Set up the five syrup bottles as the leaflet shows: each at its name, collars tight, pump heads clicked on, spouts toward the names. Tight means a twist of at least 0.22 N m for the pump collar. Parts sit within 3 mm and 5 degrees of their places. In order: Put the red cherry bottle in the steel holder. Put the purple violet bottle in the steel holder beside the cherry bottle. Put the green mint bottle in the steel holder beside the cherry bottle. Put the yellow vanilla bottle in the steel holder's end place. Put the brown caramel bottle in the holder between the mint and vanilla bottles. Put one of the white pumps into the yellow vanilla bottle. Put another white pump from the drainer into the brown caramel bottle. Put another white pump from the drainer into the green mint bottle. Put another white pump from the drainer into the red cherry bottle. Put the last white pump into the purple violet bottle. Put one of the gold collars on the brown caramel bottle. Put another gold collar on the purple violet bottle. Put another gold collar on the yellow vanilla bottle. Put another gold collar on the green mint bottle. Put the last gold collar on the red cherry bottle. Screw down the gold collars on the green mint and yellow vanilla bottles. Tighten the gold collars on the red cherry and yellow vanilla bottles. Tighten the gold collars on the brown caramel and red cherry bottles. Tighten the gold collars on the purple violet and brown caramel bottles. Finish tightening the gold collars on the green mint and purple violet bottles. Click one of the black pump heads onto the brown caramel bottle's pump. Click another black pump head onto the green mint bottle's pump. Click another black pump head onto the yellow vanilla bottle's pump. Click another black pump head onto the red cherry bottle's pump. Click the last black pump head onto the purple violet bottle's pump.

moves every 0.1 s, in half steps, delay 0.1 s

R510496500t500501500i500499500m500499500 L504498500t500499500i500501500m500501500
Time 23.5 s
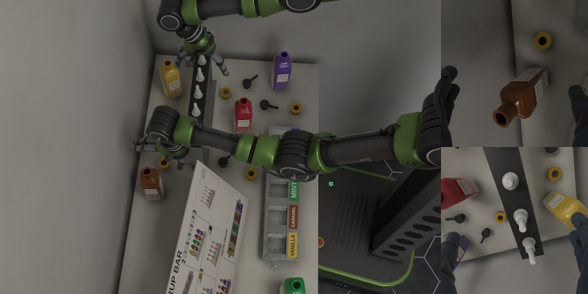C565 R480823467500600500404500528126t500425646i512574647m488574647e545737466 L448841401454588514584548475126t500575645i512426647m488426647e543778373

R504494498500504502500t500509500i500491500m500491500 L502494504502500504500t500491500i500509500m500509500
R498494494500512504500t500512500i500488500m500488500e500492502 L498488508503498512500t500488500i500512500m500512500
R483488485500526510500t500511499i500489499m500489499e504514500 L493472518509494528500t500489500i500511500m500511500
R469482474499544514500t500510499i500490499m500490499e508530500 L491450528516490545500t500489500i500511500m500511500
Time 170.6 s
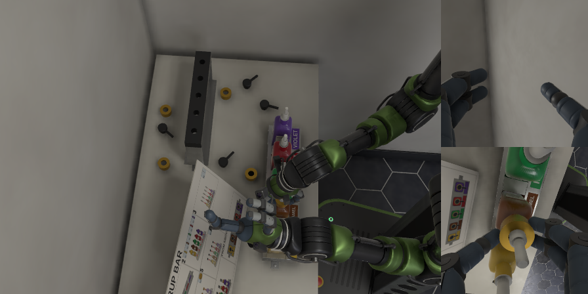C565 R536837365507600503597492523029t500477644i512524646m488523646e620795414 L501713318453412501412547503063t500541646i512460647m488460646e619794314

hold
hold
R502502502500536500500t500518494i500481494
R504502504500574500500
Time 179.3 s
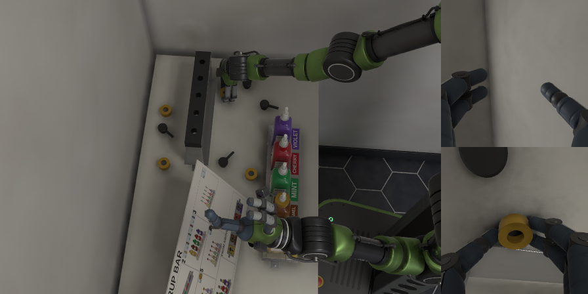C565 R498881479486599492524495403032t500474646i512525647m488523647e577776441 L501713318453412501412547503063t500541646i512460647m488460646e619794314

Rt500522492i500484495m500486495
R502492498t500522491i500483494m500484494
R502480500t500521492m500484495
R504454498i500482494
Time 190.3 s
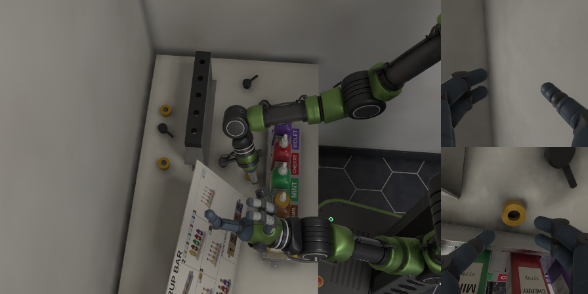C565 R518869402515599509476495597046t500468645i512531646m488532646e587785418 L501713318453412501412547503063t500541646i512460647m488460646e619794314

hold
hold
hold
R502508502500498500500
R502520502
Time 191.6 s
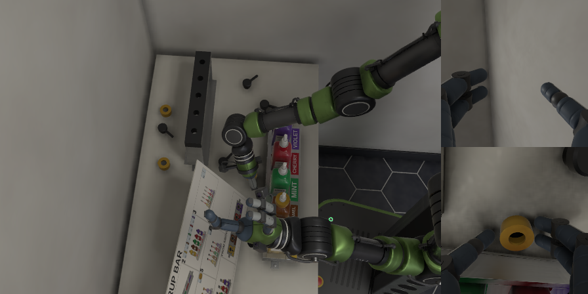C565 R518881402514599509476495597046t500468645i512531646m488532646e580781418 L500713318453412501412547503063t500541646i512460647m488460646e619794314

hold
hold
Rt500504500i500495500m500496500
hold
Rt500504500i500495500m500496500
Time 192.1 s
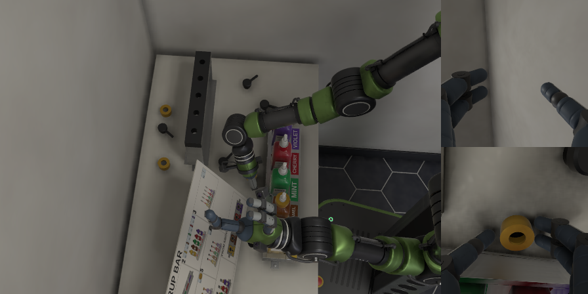C565 R518881402514599509475495597043t500470645i512529647m488530646e580781418 L500713318453412501412547503063t500541646i512460647m488460646e619794314

Rt500504500i500495500m500496500
Rt500504500i500495500m500496500
Rt500504500i500495500m500496500
Rt500499500i500499500m500496500
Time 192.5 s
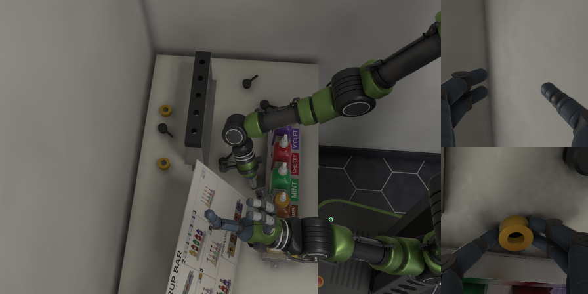C565 R518881402514599509476495597033t500474645i512524647m488525646e580781418 L501713318453412501412547503063t500541646i512460647m488460646e619794314

Rt500504499i500497499m500498499
Rt500512496i500491497m500492498
Rt500520493i500485495m500487496
R502494500t500520493i500484495m500485496
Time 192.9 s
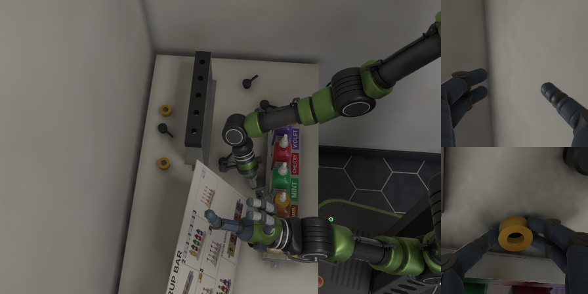C565 R518881402514599509476495597030t500476644i512523646m488524646e580781418 L500713318453412501412547503063t500541646i512460647m488460646e619794314

R502482500m500484495
R502460498
R504430494498500500500
R507404488494502500500
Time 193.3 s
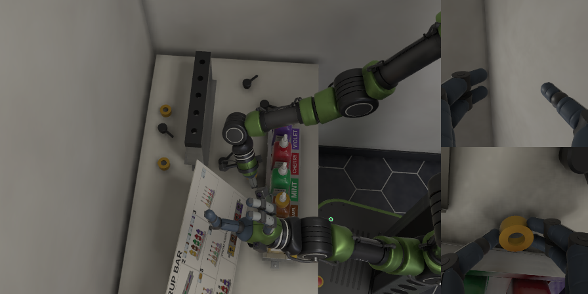C565 R518876401514599508476495597030t500477644i512522646m488524646e584784418 L500713318453412501412547503063t500541646i512460647m488460646e619794314

R509384480490508498500
R509376470486514495500
R510372464484518495500
R512374457482520495500
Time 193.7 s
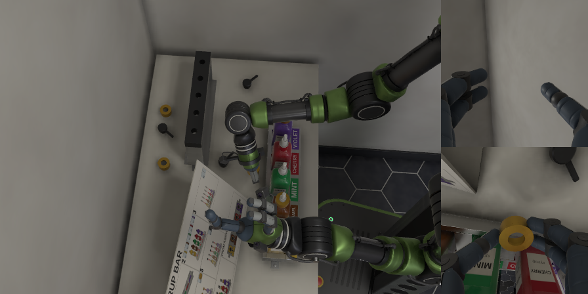C565 R519856397515599501482502598030t500477644i512522646m488524646e592788419 L501713318453412501412547503063t500541646i512460647m488460646e619794314

R510376448482522497500
R509382436482522497500
R505388426484522497500
R504398412490520498500
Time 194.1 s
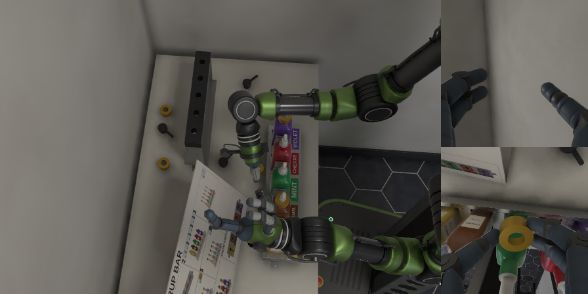C565 R520836387516598490494512599030t500477644i512522646m488524646e596789418 L501713318453412501412547503063t500541646i512460647m488460646e619794314

R501410400496520498500
R501418392502516500500
R501426386506514500500
R511428384510512500500
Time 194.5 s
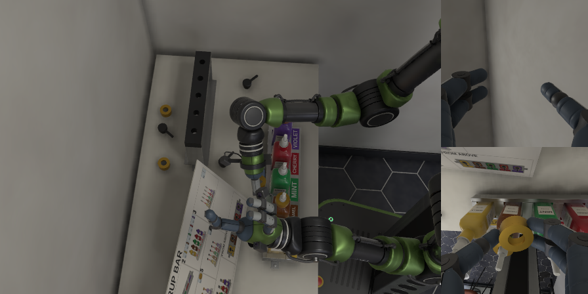C565 R520822370515598488504511599030t500477644i512522646m488524646e594788412 L500713318453412501412547503063t500541646i512460647m488460646e619794314

R523428387514510499500
R541428398516508499500
R556430412516504499500
R563448431514502499500
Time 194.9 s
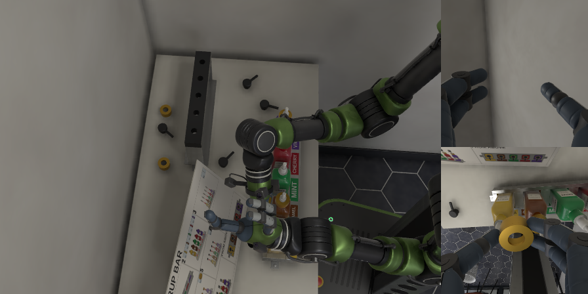C565 R525810352515599496509502600030t500477644i512522646m488524646e592786404 L500713318453412501412547503063t500541646i512460647m488460646e619794314

R560474447510498498500
R550514462508498498500
R537550476506496498500
R523564487
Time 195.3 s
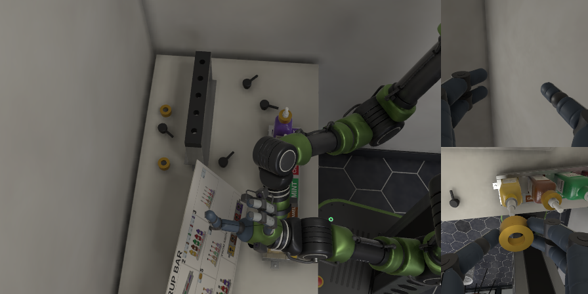C565 R533810344516599502508496600030t500477644i512522646m488524646e595787400 L501713318453412501412547503063t500541646i512460647m488460646e619794314

R512558495502498500500
R506538498
R504520500
hold
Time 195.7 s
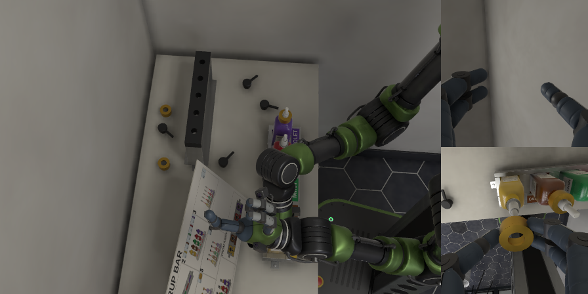C565 R535818343516599504507495600030t500477644i512522646m488524646e598788401 L500713318453412501412547503063t500541646i512460647m488460646e619794314

hold
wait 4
R504498504
hold
hold
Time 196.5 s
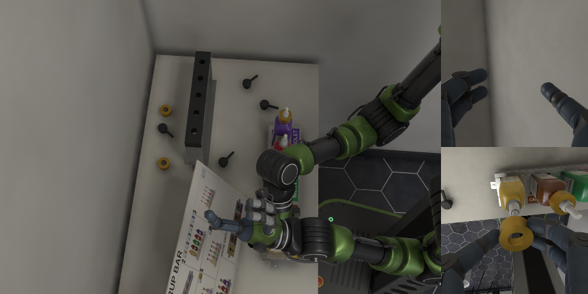C565 R535818343516599503507495600030t500477644i512522646m488524646e598788401 L500713318453412501412547503063t500541646i512460647m488460646e619794314

hold
R502510502502500502500
R500524504504500502500
R500544504
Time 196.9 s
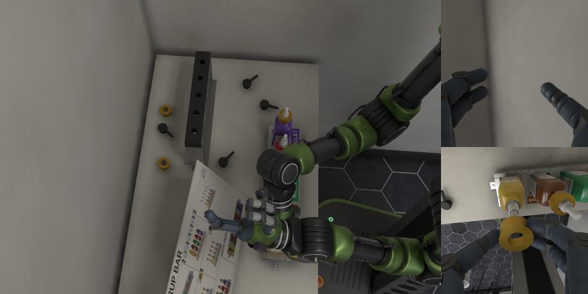C565 R535820343516599504507495600030t500477644i512522646m488524646e598788401 L500713318453412501412547503063t500541646i512460647m488460646e619794314

R502556502
R504558502
R504550502
R502538502
